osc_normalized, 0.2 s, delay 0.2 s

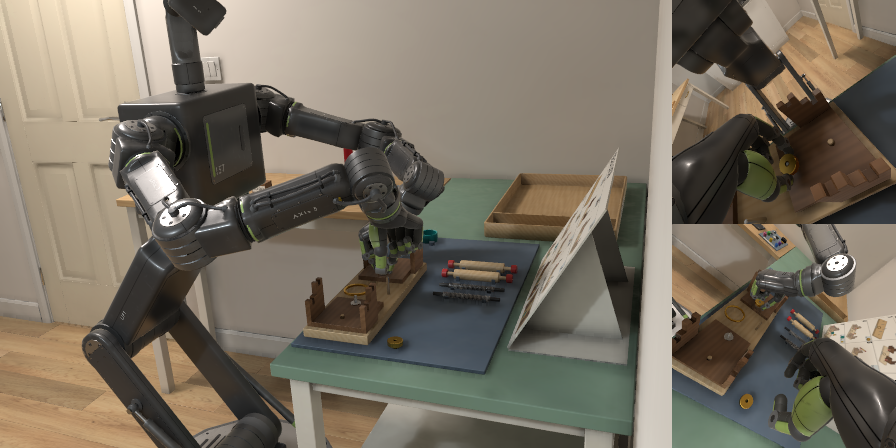R 531 -202 158, -1 0 -100, -1 100 0, 13, tips 17 27 107, 17 66 108, 6 43 74, -10 40 66, -22 39 59. L 418 40 57, 0 0 -100, 100 1 0, 9, tips 8 -31 124, 23 -64 126, 7 -44 70, -10 -42 62, -21 -41 56. Base. Camera 927 -1214 608, -41 85 -31, 91 41 -9

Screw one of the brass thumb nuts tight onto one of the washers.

[0.000, 0.000, 0.000, 0.000, 0.000, 0.000, 0.73, 0.000, 0.000, 0.000, 0.000, 0.000, 0.000, 0.000, 0.000, 0.000, 0.000, 0.000, 0.000, 0.000, 0.000, 0.000, 0.000, 0.000, 0.000, 0.000, 0.000, 0.000, 0.98, -0.050, 0.079, 0.018, 0.046, -0.075, 0.021, 0.000, 0.000, 0.000, 0.000, 0.000, 0.000, 0.000, 0.000, 0.000, 0.000, 0.000, 0.000]
